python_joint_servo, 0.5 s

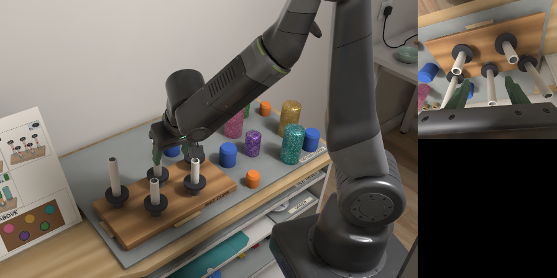R joints -62 26 114 -31 30 75, 355 312 184, 33 8 -94, -21 98 0, 64. Torso joints 532. Base. Camera -401 497 839, 74 -27 -62, -32 -95 3
arm.servo_j([-1.080, 0.455, 1.986, -0.535, 0.529, 1.309])
arm.gripper.move(0.064)
torso.move(0.532)
base.move(0.000, 0.000, 0.000)

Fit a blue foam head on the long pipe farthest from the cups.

arm.servo_j([-0.708, 0.404, 1.848, -0.095, 0.747, 0.483])
